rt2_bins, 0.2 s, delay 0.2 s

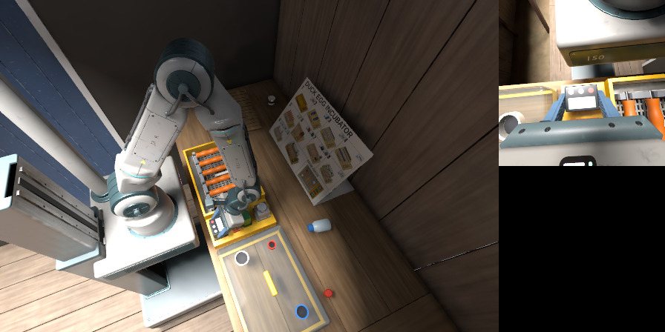R 247 -99 85, -49 0 -87, 1 100 0, 57. Base. Camera 234 -402 881, 21 51 -83, 92 -38 0

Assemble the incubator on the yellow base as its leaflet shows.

0 128 128 128 128 128 128 142 128 128 128
